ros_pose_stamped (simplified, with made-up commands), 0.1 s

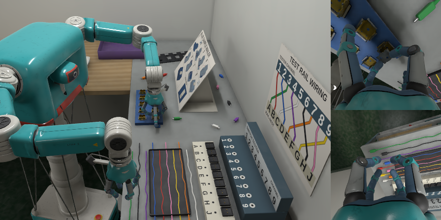R 523 -451 167, -1 0 -100, 68 73 0, 33, tips 0 -23 123, 22 0 123, 0 23 123, -23 0 123. L 472 98 41, 0 -1 -100, 94 33 0, 24, tips 0 19 111, 80 0 120, 0 -18 111, -79 0 120. Base. Camera 762 -992 870, -17 80 -58, 97 22 2
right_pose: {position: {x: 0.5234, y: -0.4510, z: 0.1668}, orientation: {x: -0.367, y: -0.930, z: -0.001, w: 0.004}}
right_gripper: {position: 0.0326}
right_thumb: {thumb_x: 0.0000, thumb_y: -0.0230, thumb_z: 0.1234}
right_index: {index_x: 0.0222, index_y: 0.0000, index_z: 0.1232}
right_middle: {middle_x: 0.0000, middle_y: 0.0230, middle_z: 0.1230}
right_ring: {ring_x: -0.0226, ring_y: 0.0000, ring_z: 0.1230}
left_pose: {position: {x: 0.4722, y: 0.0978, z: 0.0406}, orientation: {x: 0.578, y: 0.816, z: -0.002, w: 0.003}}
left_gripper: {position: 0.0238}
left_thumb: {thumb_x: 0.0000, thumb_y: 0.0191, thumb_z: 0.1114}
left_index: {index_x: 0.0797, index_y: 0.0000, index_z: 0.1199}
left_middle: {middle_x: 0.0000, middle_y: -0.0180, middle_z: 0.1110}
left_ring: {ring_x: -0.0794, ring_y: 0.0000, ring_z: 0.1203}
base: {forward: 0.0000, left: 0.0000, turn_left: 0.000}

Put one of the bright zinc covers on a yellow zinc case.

right_pose: {position: {x: 0.5233, y: -0.4511, z: 0.1668}, orientation: {x: -0.367, y: -0.930, z: -0.001, w: 0.004}}
right_gripper: {position: 0.0328}
right_thumb: {thumb_x: 0.0000, thumb_y: -0.0226, thumb_z: 0.1234}
right_index: {index_x: 0.0220, index_y: 0.0000, index_z: 0.1230}
right_middle: {middle_x: 0.0000, middle_y: 0.0232, middle_z: 0.1230}
right_ring: {ring_x: -0.0220, ring_y: 0.0000, ring_z: 0.1232}
left_pose: {position: {x: 0.4744, y: 0.1020, z: 0.0407}, orientation: {x: 0.592, y: 0.806, z: -0.002, w: 0.002}}
left_gripper: {position: 0.0092}
left_thumb: {thumb_x: 0.0000, thumb_y: 0.0156, thumb_z: 0.1094}
left_index: {index_x: 0.0802, index_y: 0.0000, index_z: 0.1191}
left_middle: {middle_x: 0.0000, middle_y: -0.0130, middle_z: 0.1085}
left_ring: {ring_x: -0.0793, ring_y: 0.0000, ring_z: 0.1204}
